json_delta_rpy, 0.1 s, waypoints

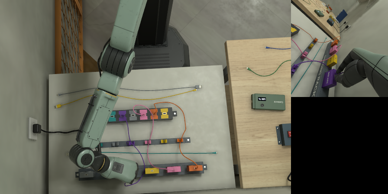R 725 -113 970, 25 11 -96, 24 95 17, 0, tips 18 46 148, 22 67 150, 8 54 76, -13 52 67. Base. Camera 686 -52 2269, -20 1 -98, 5 100 0

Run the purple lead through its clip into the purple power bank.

{"arm": {"position": {"x": 0.2, "y": 0.0, "z": -2.1}, "thumb": {"thumb_x": 2.1, "thumb_y": 10.6, "thumb_z": -3.2}, "index": {"index_x": 1.7, "index_y": -9.8, "index_z": -3.8}, "middle": {"middle_x": 0.0, "middle_y": -0.5, "middle_z": 0.5}, "ring": {"ring_x": 0.0, "ring_y": -0.8, "ring_z": 0.4}}, "base": {"forward": 0.2, "left": 0.0, "turn_left": 0.0}}
